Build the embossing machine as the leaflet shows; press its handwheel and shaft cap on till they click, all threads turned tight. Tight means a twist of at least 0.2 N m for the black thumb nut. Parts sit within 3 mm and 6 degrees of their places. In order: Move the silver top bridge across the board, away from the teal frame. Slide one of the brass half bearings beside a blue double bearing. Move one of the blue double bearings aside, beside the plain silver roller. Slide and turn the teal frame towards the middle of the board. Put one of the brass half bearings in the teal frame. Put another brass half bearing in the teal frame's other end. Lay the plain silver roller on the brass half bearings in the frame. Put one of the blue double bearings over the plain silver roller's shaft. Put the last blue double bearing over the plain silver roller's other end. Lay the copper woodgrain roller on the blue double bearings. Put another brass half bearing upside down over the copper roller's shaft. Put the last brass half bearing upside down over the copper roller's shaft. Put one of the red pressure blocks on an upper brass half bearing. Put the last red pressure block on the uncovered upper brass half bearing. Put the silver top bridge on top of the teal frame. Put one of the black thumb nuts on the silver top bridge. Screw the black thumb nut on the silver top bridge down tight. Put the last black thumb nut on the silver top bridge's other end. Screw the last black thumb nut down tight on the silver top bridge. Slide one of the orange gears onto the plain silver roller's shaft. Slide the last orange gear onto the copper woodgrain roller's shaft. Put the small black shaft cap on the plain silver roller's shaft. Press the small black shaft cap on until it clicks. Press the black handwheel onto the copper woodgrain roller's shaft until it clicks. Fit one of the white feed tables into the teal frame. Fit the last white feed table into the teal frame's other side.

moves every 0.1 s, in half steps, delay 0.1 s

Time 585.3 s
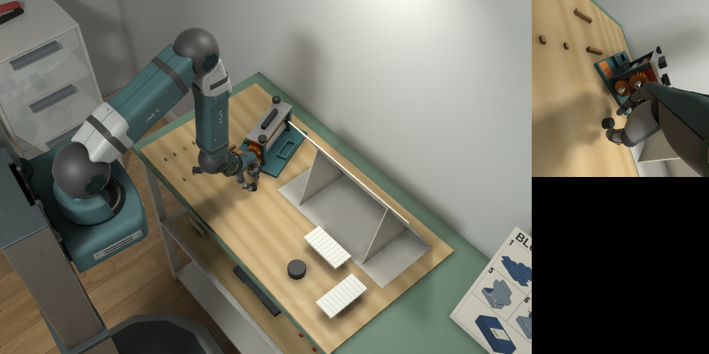C552 R486859527529595487541499591018t515524624i515571625m506543574e462720505

R496502499492476477500
R496502499494476477500
R496502499494478477500
R496502499496480476500
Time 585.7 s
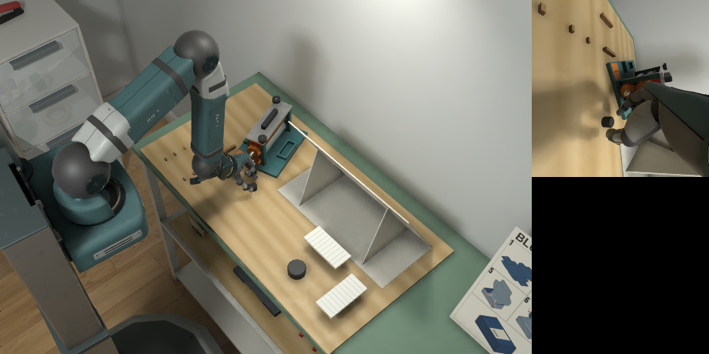C552 R486859527547588489524499597018t515524624i515571625m506543574e462723507

R496502499497484480500
R496502499497488484500
R498502498498492490500
hold
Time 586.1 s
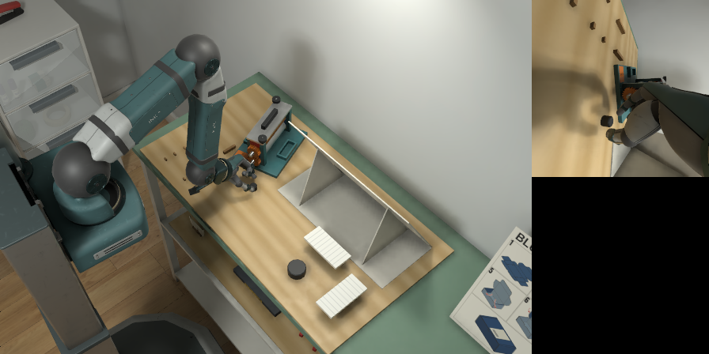C552 R486859526560580493512500599018t515524624i515571625m506543574e462727509

hold
hold
hold
R502508500
R502516500
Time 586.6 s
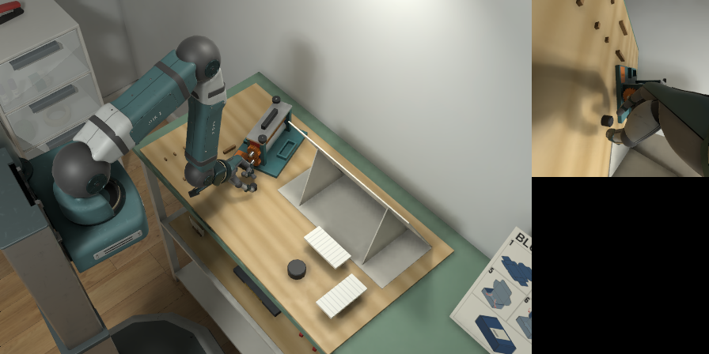C552 R486859526561579494510500599018t515524624i515571625m506543574e462728509

R502522500
R502520500
R502512500
hold
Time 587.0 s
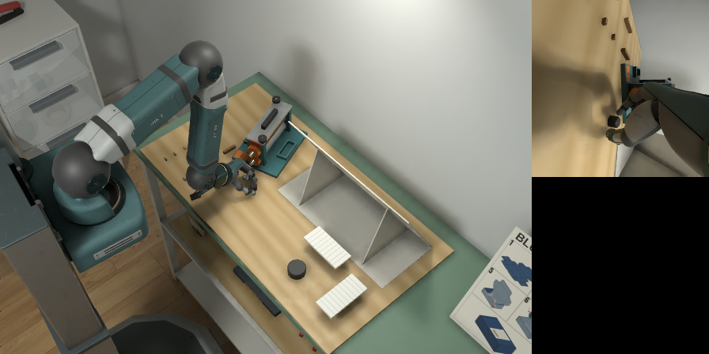C552 R486863526561579494510500599018t515524624i515571625m506543574e463732510

hold
Rt500504500i500496500
hold
Ri500496500
R500500500500500500500t500503500i500496500
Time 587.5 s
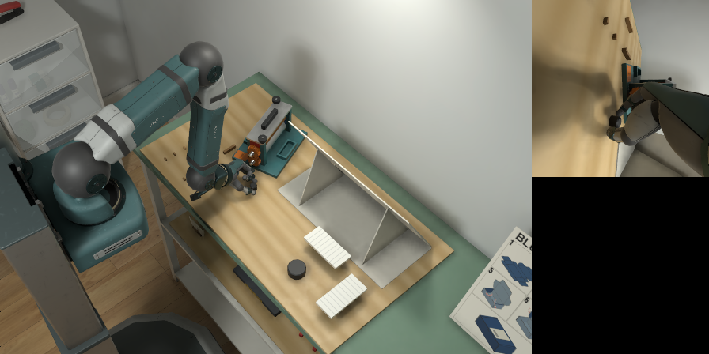C552 R486863526561579494511500599013t515527624i516567625m506543574e463732510

Ri500496500
Rt500503500i500496500
Rt500503500i500495500
Rt500503500i500495500
Rt500500501
Rt500502499i500496498
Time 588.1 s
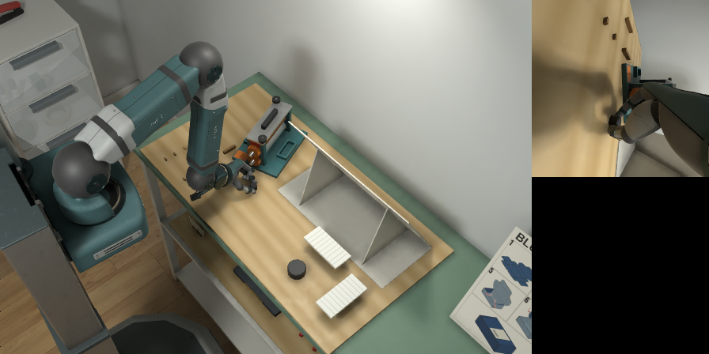C552 R486863526561579494510500599008t515530624i515562626m506543574e463732510

Rt500507498i501493497m500500497
Rt501509497i501492497
Rt501506499i501496499m500500497
Rt500504499i500498499m500500497
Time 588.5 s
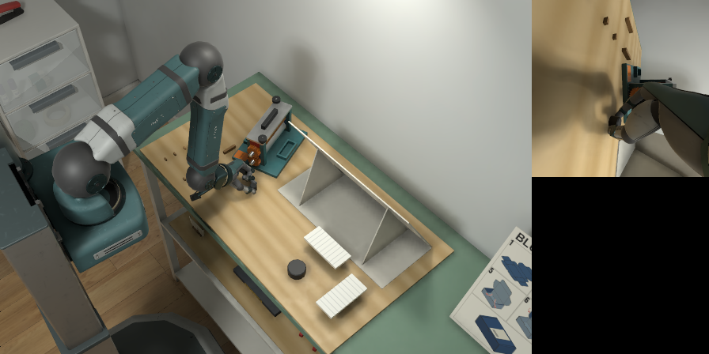C552 R486864526561579494511500599007t515530624i516560625m507544572e463732510

Rm500500497
Ri500497499m500500497
Rt501503499
hold
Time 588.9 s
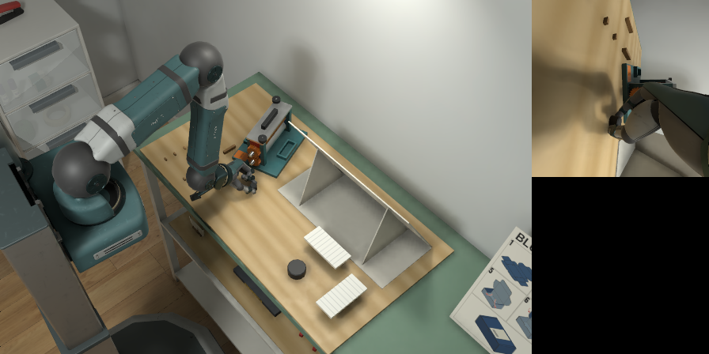C552 R486864526561579494511500599007t515531624i515562625m507544568e463732510

R500498500
R500486500
R500476500500502502500
R500470500503506506500
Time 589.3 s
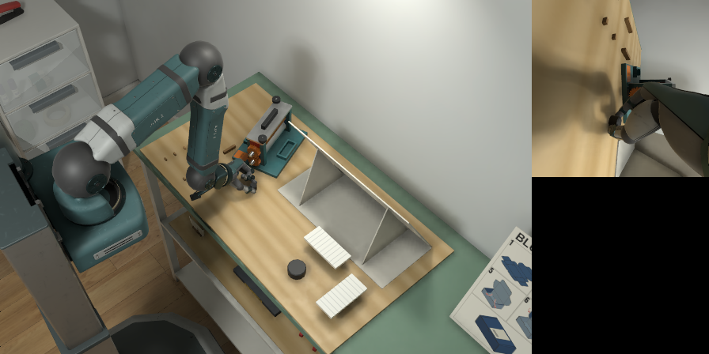C552 R486862526561579494510500599007t516530624i515562625m507544568e463731510

R502468502508510509500
R500474502512514512500
R500480502515518516500
R502484502515522518500
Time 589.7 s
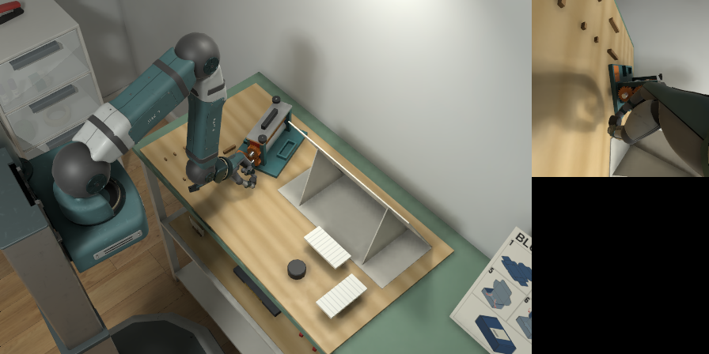C552 R486857527556582494517496598007t516530624i515562625m507544568e462724508

R502486502517524519500
R502486502517524519500
R502488502518524521500
R503488504517524519500
